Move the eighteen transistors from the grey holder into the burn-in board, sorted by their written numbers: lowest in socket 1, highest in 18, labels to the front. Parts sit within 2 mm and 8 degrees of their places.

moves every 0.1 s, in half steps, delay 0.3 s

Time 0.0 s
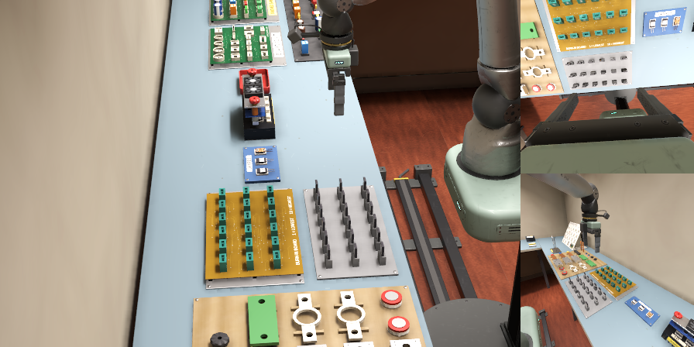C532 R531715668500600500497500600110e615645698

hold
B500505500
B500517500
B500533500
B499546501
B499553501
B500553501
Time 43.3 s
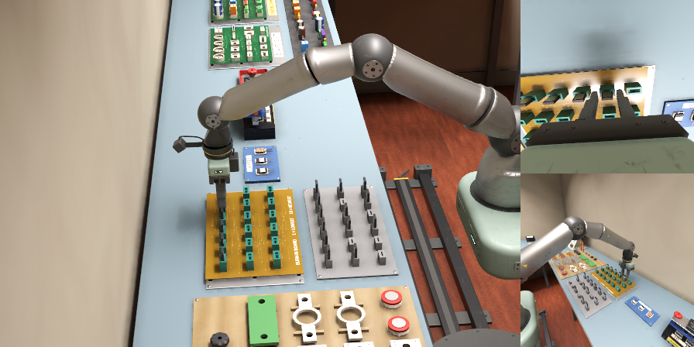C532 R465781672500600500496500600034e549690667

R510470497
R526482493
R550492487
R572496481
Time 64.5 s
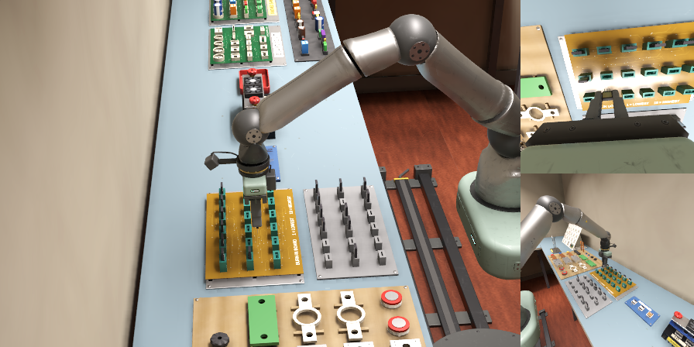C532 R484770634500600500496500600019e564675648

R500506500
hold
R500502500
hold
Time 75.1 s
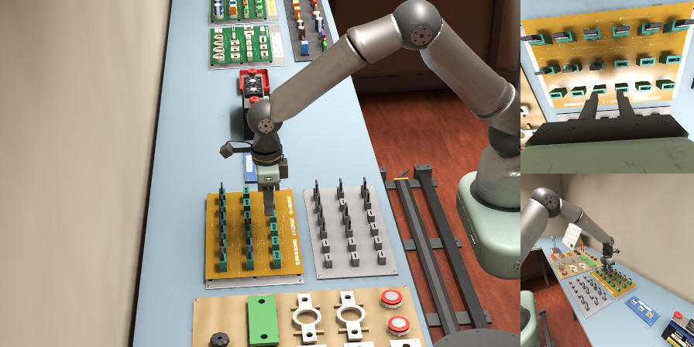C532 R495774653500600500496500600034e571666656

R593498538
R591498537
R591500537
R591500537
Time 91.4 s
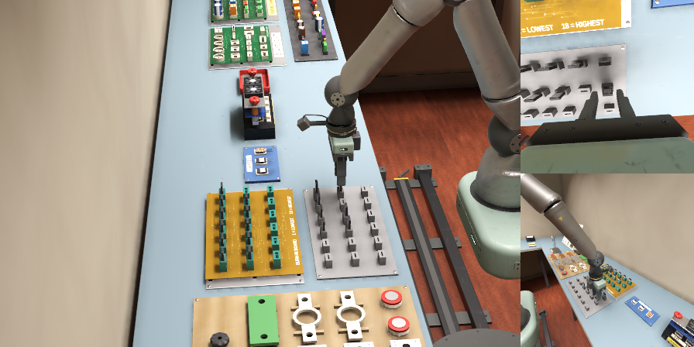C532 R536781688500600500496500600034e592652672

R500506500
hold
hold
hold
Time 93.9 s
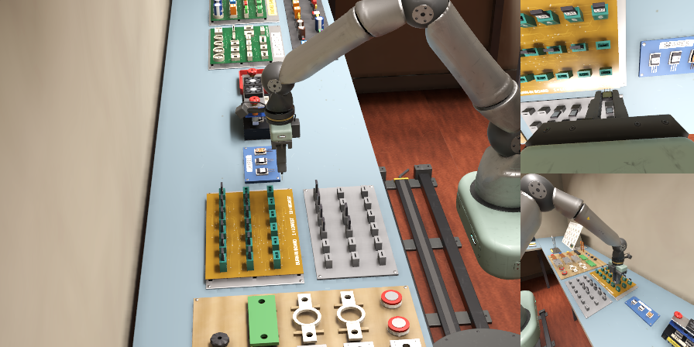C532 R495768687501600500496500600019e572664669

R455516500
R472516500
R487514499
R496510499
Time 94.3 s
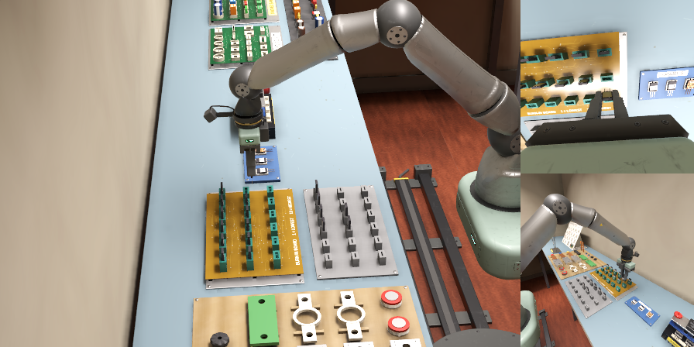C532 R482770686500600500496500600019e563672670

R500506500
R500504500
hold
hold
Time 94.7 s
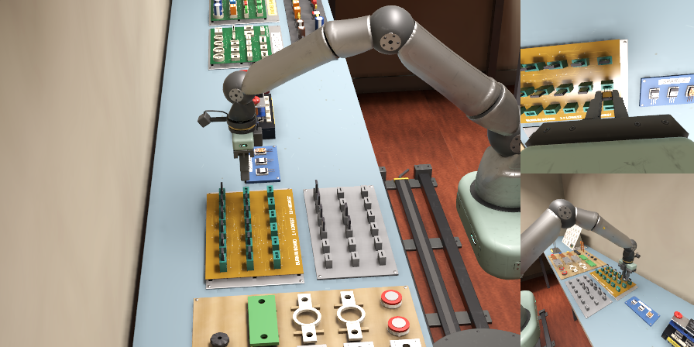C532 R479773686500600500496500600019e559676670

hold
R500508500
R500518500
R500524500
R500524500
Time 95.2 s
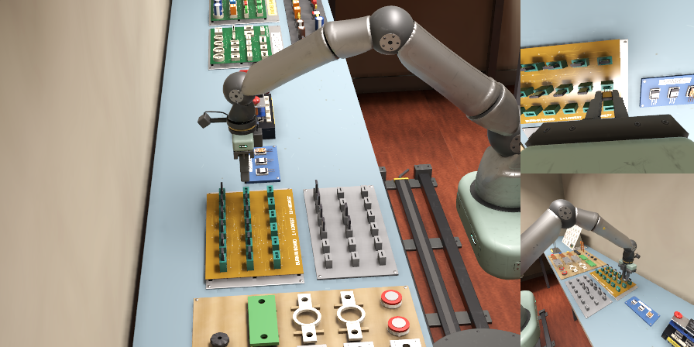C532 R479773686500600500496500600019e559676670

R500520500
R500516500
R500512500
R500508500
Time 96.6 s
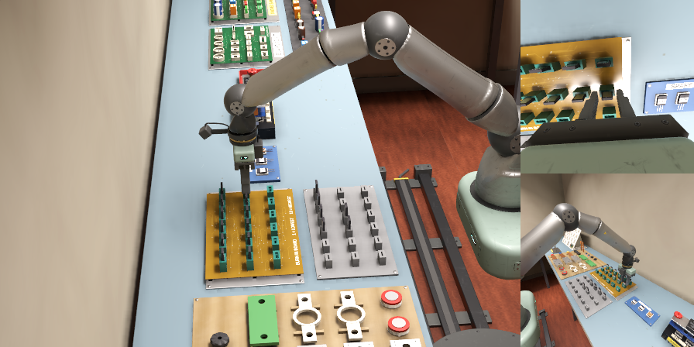C532 R479781686500600500496500600034e557679670

R510472497
R526482493
R550490487
R572496481
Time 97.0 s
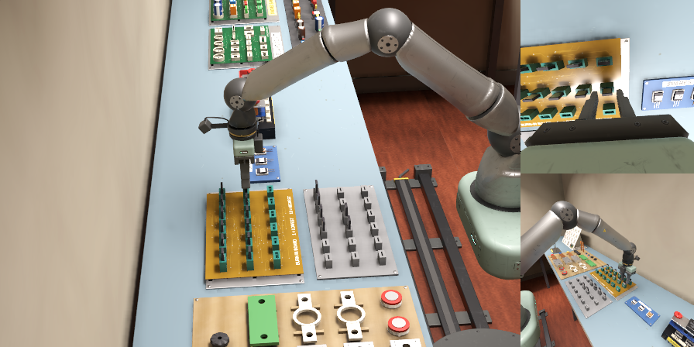C532 R479776686500600500496500600034e558677670

R588500478
R596500475
R598500474
R593502476
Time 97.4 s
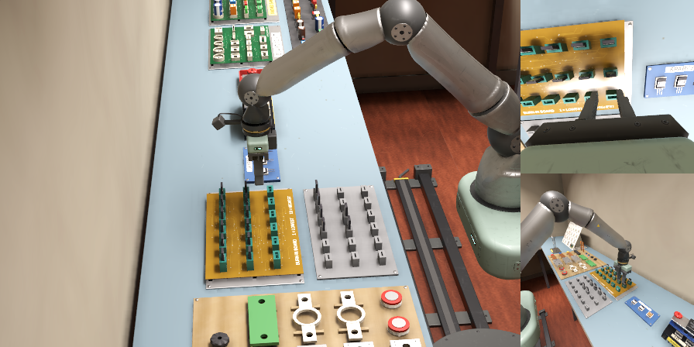C532 R492774683500600500496500600034e569666668

R583506479
R564514484
R545522489
R526526493
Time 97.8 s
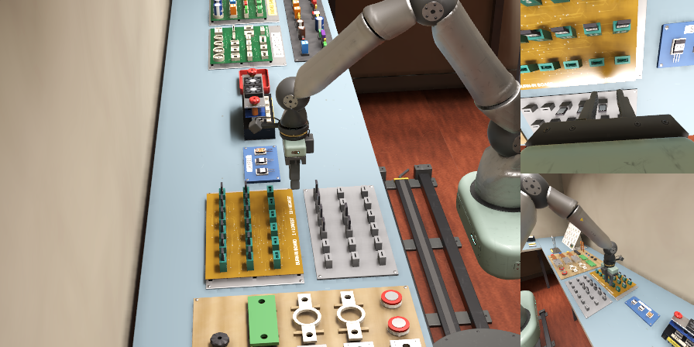C532 R510774678499600500496500600034e580658666

R514528497
R505526498
R500520500
R500512500
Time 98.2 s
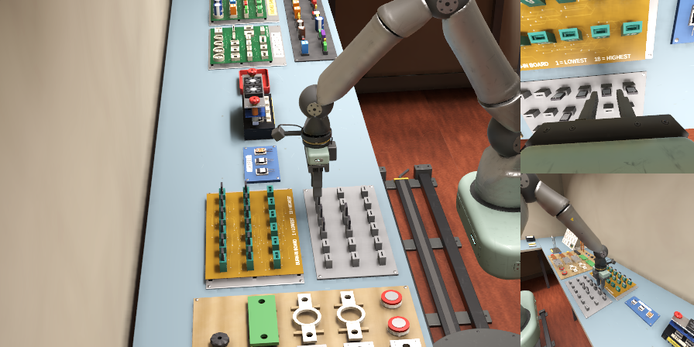C532 R522779675500600500496500600034e584656666

R500508500
hold
hold
hold
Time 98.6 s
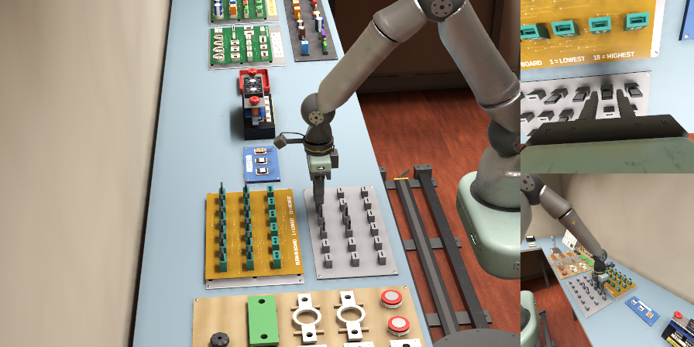C532 R522783675500600500496500600034e582657666

R500500500500500500466
hold
hold
hold
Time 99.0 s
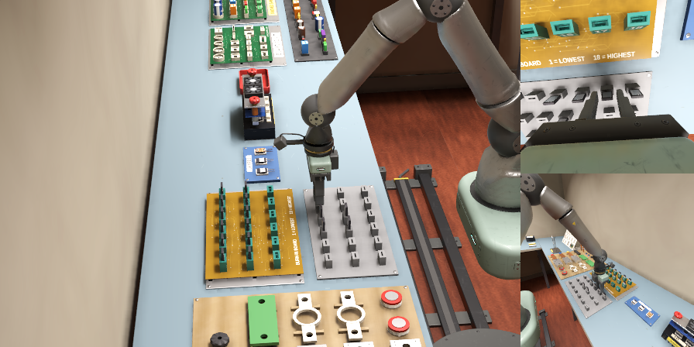C532 R522783675500600500496500600019e582657666

R500492500
R500478500
R500462500
R500450500
R497448492
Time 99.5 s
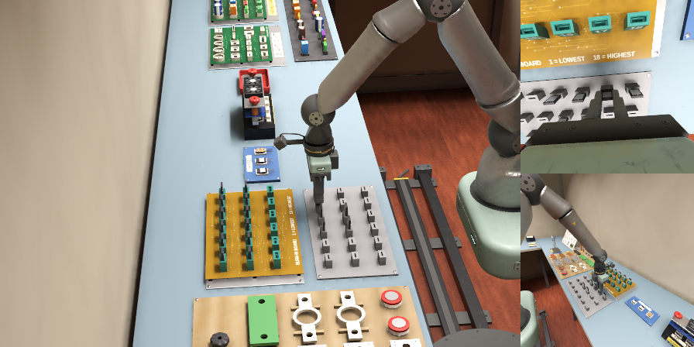C532 R522782675500600500496500600019e583656666

R491458479
R481472460
R469484441
R462494425
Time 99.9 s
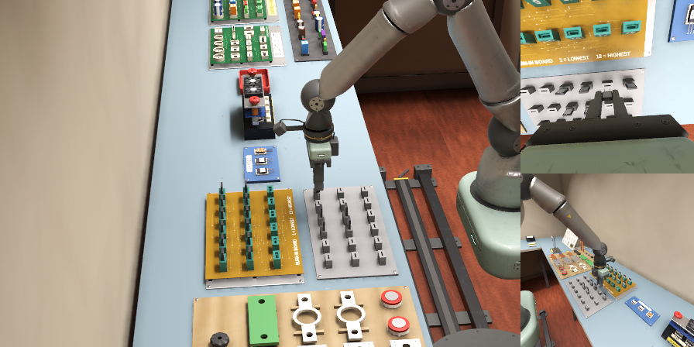C532 R521772674500600500496500600019e590653665

R459500413
R456500408
R456500408
R457500411e471528454
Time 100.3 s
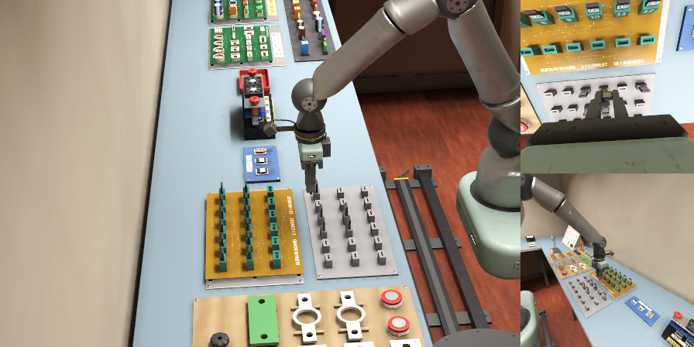C532 R515768660500600500496500600019e586656660

R456500410
R459504413
R463506424
R470510439
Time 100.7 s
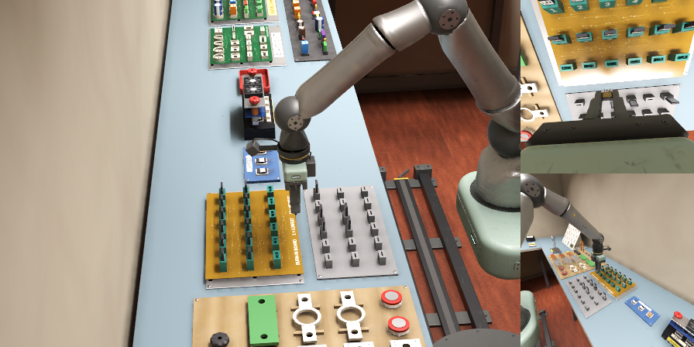C532 R505768640500600500496500600019e579662650

R479516455
R489516474
R494514487
R497510497
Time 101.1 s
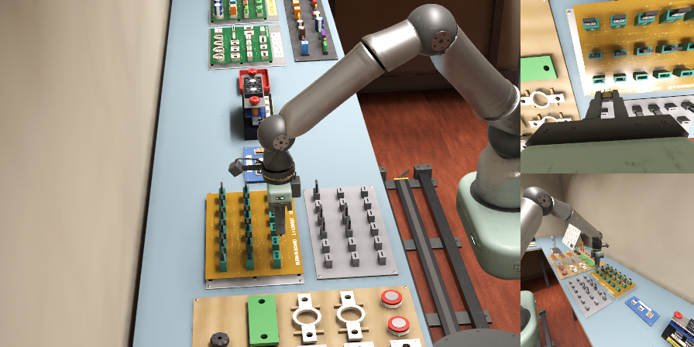C532 R497770624500600500496500600019e573668643

R498508499
hold
hold
hold
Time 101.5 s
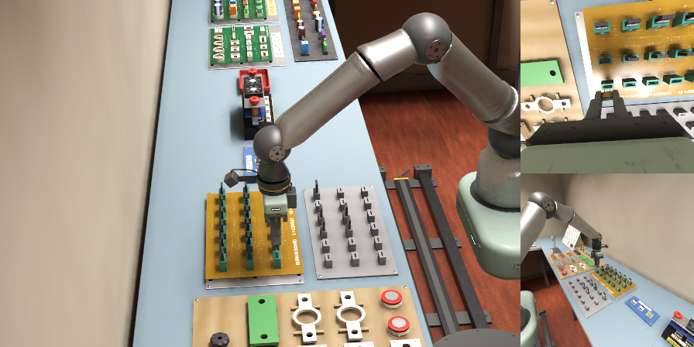C532 R496773622500600500496500600019e572670642

R502510501
R502520501
R500524500
R500522500
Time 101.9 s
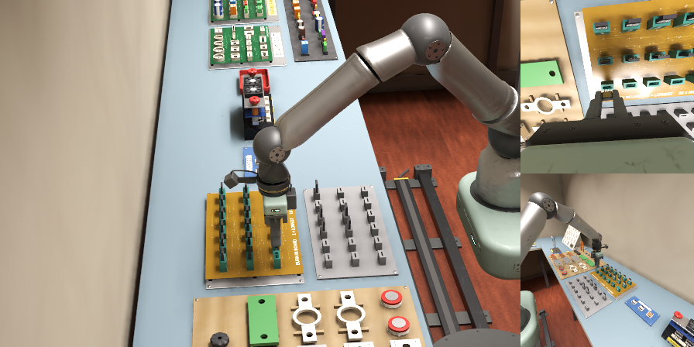C532 R496774622500600500496500600019e572670642

R500520500
R499516502
R499512502
R500508500
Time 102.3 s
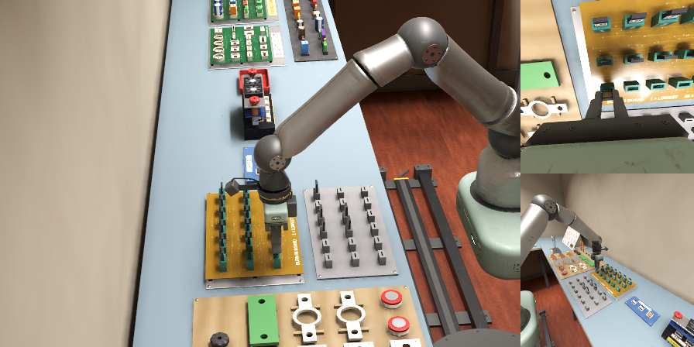C532 R496779621500600500496500600019e570672642

hold
hold
hold
R500500500500500500515
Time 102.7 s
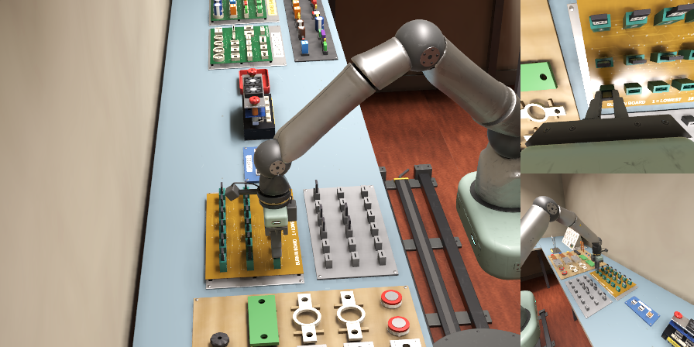C532 R496781622500600500496500600019e569672641

hold
hold
hold
R500490500
R500474500
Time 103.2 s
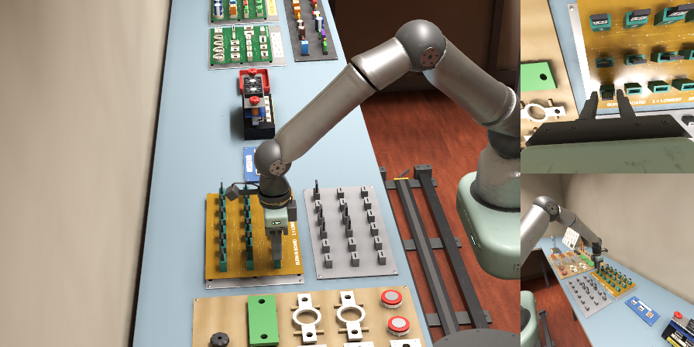C532 R496781622500600500496500600034e569672641

R501466503
R507472505
R521482512
R539490526
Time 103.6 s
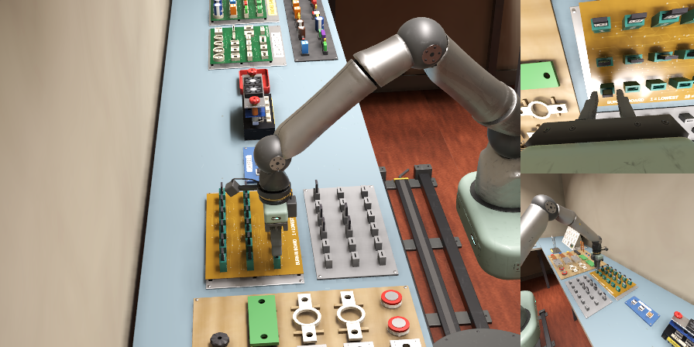C532 R496776622500600500496500600034e571671642

R554496538
R566500545
R574500548
R577500551
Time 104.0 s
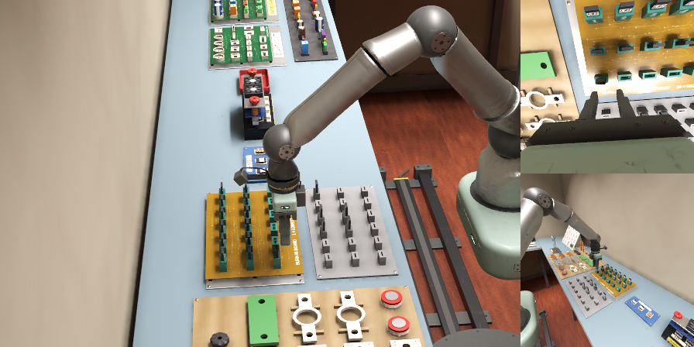C532 R504774627500600500496500600034e577664646

R577500551
R575500550
R569502548
R563506543
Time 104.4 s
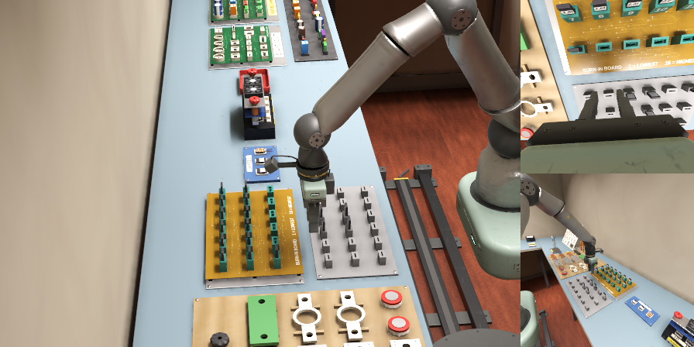C532 R521774638500600500496500600034e588656652

R551514535
R536522523
R520526514
R510528508
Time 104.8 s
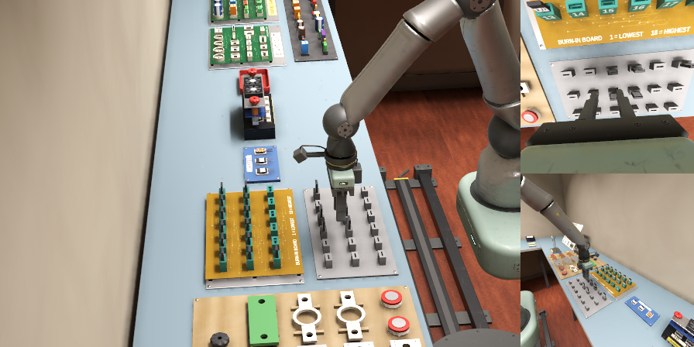C532 R535775647500600500496500600034e597651658

R505526504
R500520500
R498512499
R500506500
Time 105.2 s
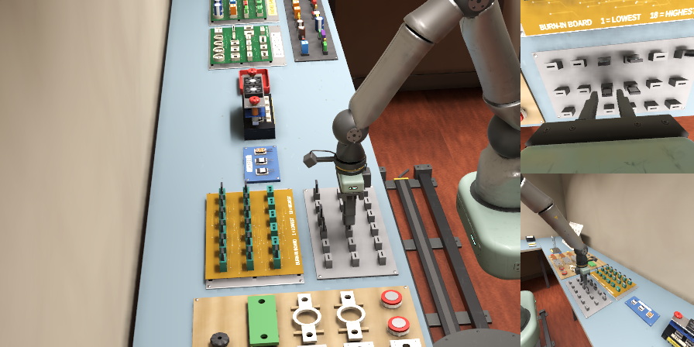C532 R538781650500600500496500600034e594652657

R500504500
hold
hold
hold
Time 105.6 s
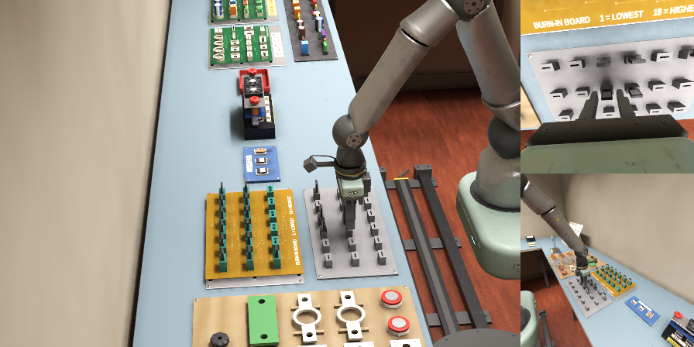C532 R538783650500600500496500600034e593653657

R501498498500500500466
hold
R500500500
hold
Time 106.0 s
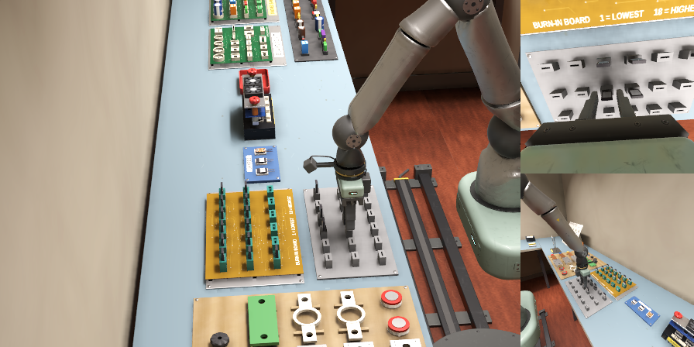C532 R538783649500600500496500600019e593653657

R500498500
R500486500
R500470500
R500454500
R498446499
R488454498
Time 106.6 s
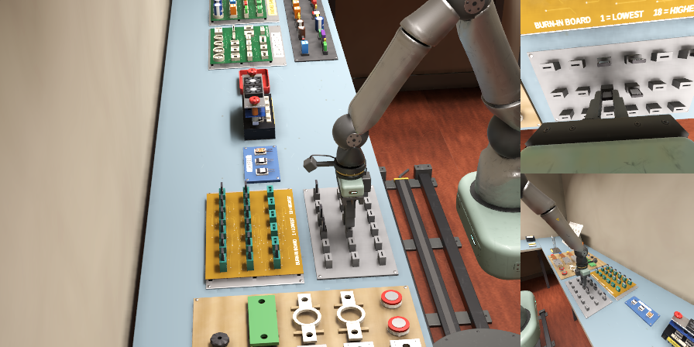C532 R538782649500600500496500600019e594653657

R473466492
R449478482
R433490474
R421498472
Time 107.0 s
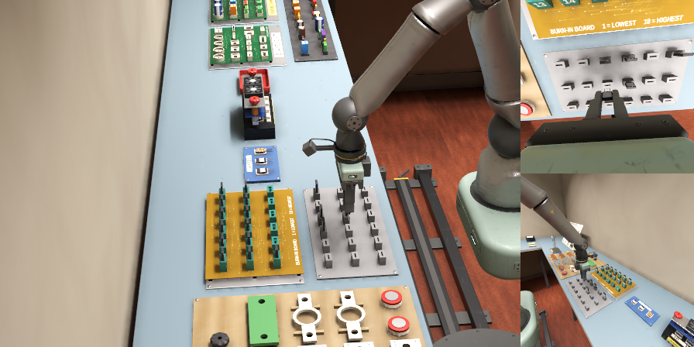C532 R536771649500600500496500600019e600650659

R415500471
R411500470
R413502469
R422504470
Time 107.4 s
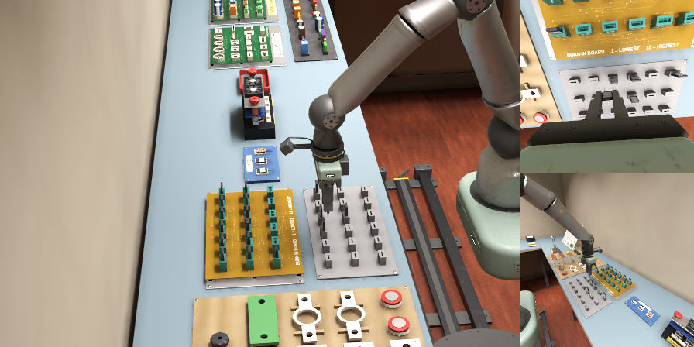C532 R520768643500600500496500600019e589655655

R432508476
R449514482
R466516489
R483514494e486514486
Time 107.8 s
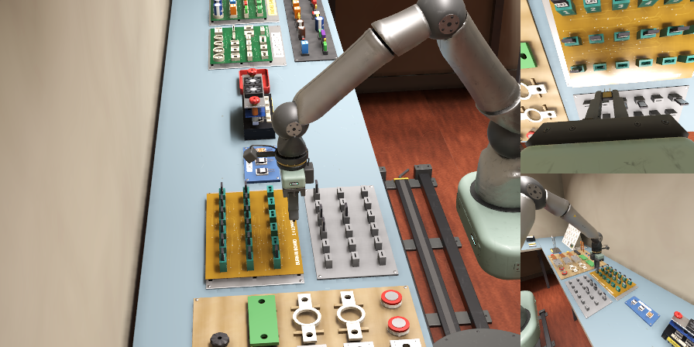C532 R502769637501600500496500600019e576664650

R493512497
R499510497
R499506502
hold
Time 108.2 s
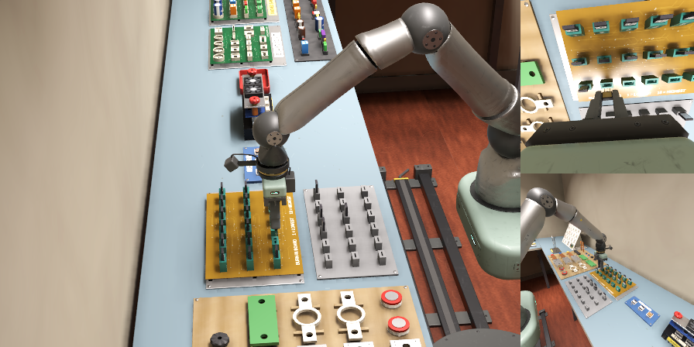C532 R496772635500600500496500600019e572667648

hold
R500510500
R500518500
R500524500
